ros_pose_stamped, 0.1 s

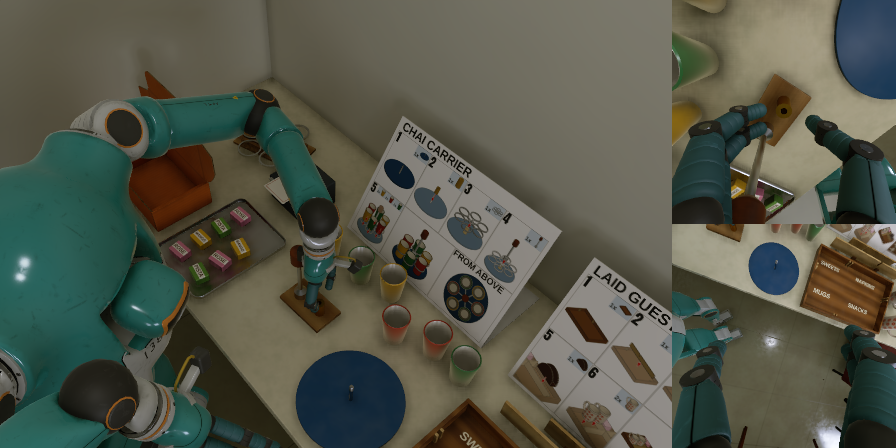R 306 -206 1109, 33 26 -91, 90 -38 22, 126, tips 0 -75 146, 12 74 147, -12 74 147. L 376 212 820, 0 -1 -100, -19 -98 1, 42, tips 0 33 145, 12 -27 146, -12 -27 146. Base. Camera 476 -507 1894, -6 64 -76, 99 11 1
right_pose: {position: {x: 0.3056, y: -0.2063, z: 1.1088}, orientation: {x: -0.804, y: -0.555, z: -0.215, w: 0.011}}
right_gripper: {position: 0.1261}
right_thumb: {thumb_x: 0.0000, thumb_y: -0.0749, thumb_z: 0.1456}
right_index: {index_x: 0.0115, index_y: 0.0736, index_z: 0.1467}
right_middle: {middle_x: -0.0115, middle_y: 0.0736, middle_z: 0.1467}
left_pose: {position: {x: 0.3759, y: 0.2120, z: 0.8203}, orientation: {x: 0.995, y: -0.095, z: 0.001, w: 0.004}}
left_gripper: {position: 0.0425}
left_thumb: {thumb_x: 0.0000, thumb_y: 0.0327, thumb_z: 0.1449}
left_index: {index_x: 0.0115, index_y: -0.0269, index_z: 0.1458}
left_middle: {middle_x: -0.0115, middle_y: -0.0269, middle_z: 0.1458}
base: {forward: 0.0000, left: 0.0000, turn_left: 0.000}

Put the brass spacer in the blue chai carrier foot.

right_pose: {position: {x: 0.3056, y: -0.2063, z: 1.1087}, orientation: {x: -0.804, y: -0.555, z: -0.215, w: 0.011}}
left_pose: {position: {x: 0.3760, y: 0.2121, z: 0.8203}, orientation: {x: 0.995, y: -0.095, z: 0.001, w: 0.004}}
left_gripper: {position: 0.0402}
left_thumb: {thumb_x: 0.0000, thumb_y: 0.0317, thumb_z: 0.1459}
left_index: {index_x: 0.0115, index_y: -0.0309, index_z: 0.1468}
left_middle: {middle_x: -0.0115, middle_y: -0.0309, middle_z: 0.1468}
base: {forward: 0.0001, left: -0.0002, turn_left: 0.000}
